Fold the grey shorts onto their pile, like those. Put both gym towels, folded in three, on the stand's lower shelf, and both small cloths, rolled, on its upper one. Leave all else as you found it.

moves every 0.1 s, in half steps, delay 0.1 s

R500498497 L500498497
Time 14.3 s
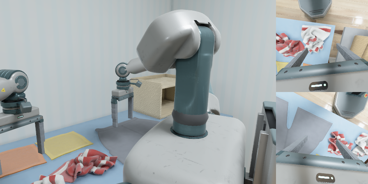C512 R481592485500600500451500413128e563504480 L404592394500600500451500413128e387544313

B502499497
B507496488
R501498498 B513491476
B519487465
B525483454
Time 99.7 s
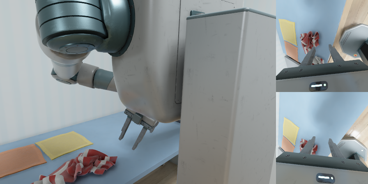C512 R507599482462591518582542461060e612519504 L486599439462591518582542462060e432519436

B476551521
B477547520
B479544518
B481540516
B483535515
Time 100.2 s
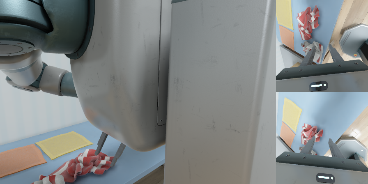C512 R485599455461591515585542467060e587519483 L468599410460591515585542468060e414519401

B485531513
B488527511
B490522509
B492516507
B494511505
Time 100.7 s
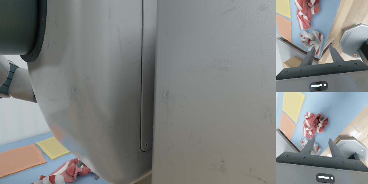C512 R474599438460591513586542471060e574519470 L458599392460591513586542471060e404519380

B497507503
hold
hold
hold
hold
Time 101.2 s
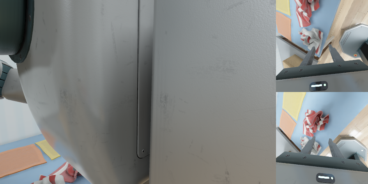C512 R472599436460591513586542472060e571519467 L457599390460591513586542472060e402519375

hold
R480504477498508493497 L468506482498508493497
R461514456494516485500 L437514470494516485500
R444520442491522480500 L409522460491522480500
R436522436490524477496 L398524454489524476496
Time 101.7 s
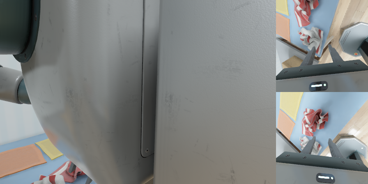C512 R469601432464593513586538466057e565522468 L451601387464592513586538467057e396518372

R437522434490524477500 L399524453489524476500
R443522434490524477497 L405522452489526476497
R446526434489526476500 L410524456489526476500e388456380
R446530436489526476496 L411528457489528476497e401454380
R446542439489526478500 L412542460489524478500
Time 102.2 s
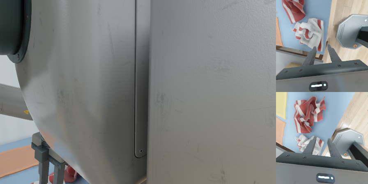C512 R456606419483598510583520449046e536535467 L431606378483598510583520449047e369512350

R447554442489522481496 L415556465489522481497
R454572448490520484500 L424572473490520484500
R461586456490518487500e442548457 L439586477490518487500
R474598472492512491500 L460598486493512492500
R484600485 L478600493
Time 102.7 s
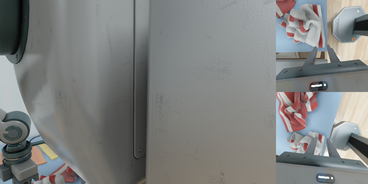C512 R446620408497600504576505435042e516545458 L415620372496600503576505435044e357509330

R492574494 L493574497e512556489
R500540497 L500540497500502500500e506534492
hold
hold
hold
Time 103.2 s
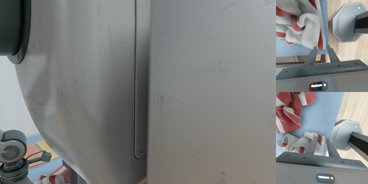C512 R444632407498600502575503434042e514551453 L413632372498600502575503434044e358518327

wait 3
R502498501 L502498501
L503498502
hold
L503498500
hold
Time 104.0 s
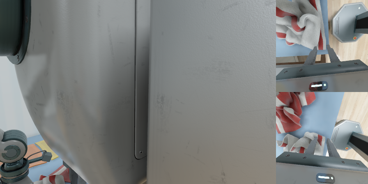C512 R444632407498600502575503434042e515551454 L413632372498600503575503434044e358518328

hold
R501506496500500500496 L501506493500500500495
R502516494500500500492 L499516489500500500489
R502524491 L497522488
R502526491 L497526488
R501526493 L497526490
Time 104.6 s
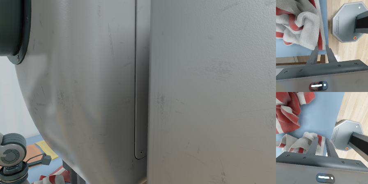C512 R444635407498600502575503434034e515552453 L413635371498600503575503434033e358519327

R501526496 L499526492
R500518497 L501518496
hold
hold
hold
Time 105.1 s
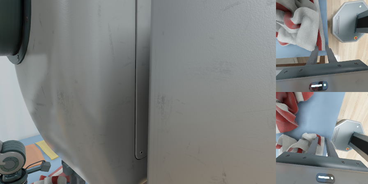C512 R444638406498600502575503434034e515554451 L413639370498600503575503434033e359523326

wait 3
L501500498
L501502498
L501504498
L500504500
L500504500
hold
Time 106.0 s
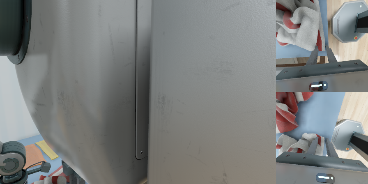C512 R444638406498600502575503434034e515554451 L412640370498600503575503434033e359523326

L501504498
hold
L501502498
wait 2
R500502500500500500495 L500502500500500500494
hold
R499502502500502500493 L499502502500500500495
hold
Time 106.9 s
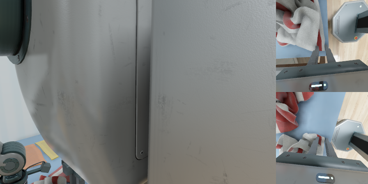C512 R444638406497600503575504434023e515554451 L412640370498600503575503434022e359524326

R500502503498500499494 L497504500500500500494
L496502502
R500504503500500497493 L496502502500500500495
R499502502
R499502502501500498493 L496504502500500500496
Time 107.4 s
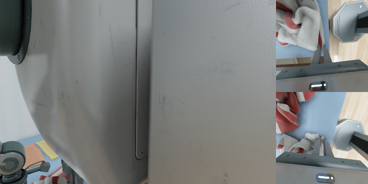C512 R443638407497600502575504434014e515554451 L412640371498600503575503434011e359523326

L496504502
R500504503500500500494 L496504502499500502495
R499504504500500500495 L495502503
R500502503
R500502503501500498495 L497504500
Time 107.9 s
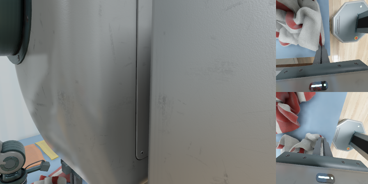C512 R443638407497600502575504434009e514554451 L411640372498600502575503434003e359523326

R500502503501500498495
hold
hold
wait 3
R499474504 L493472502
R497442507 L491440505
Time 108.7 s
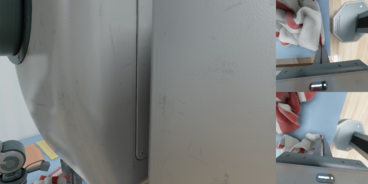C512 R442638407497600502575504434008e514554451 L411640372498600502575503434003e359523326

R493416512 L488414511
R491406511 L490404513e479428501
R491406511498502499500 L489402514500502500500e482426503
R493406512497504498500 L488402516498504499500e483422505
R492406514 L486404517498504499500e485422503
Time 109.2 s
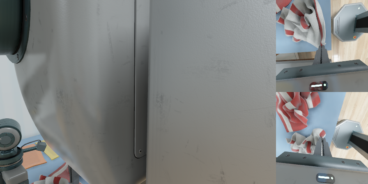C512 R441621410497600502575503433005e512547456 L408622374498600503575504434002e356512326

R492406514500504497500 L486404517498506499500e488422503
R492406514500504497500 L488404518
R492406514500506497500 L488404518498504499500
R492406514 L486404517498504499500
R492406514497504498500 L486404517498504499500
